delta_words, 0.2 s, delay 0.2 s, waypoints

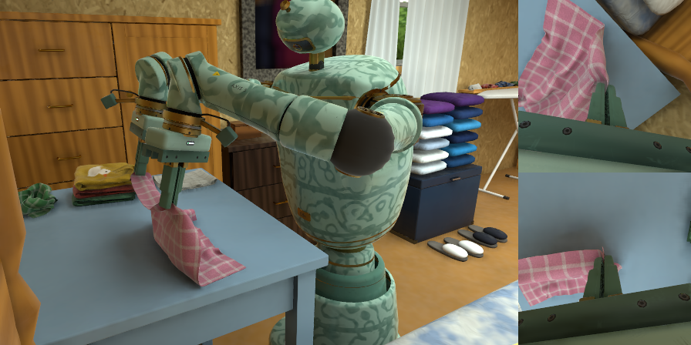R -262 240 803, -23 96 -13, -51 -1 86, 2. L -158 240 616, -22 97 -13, -53 -24 -81, 3. Base. Camera 1204, 0 30 95, 100 1 0

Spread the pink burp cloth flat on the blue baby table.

R left 29 down 33 near 17 tipleft 1 close 1 L left 29 down 34 near 17 tipaway 0 open 2 B500500500
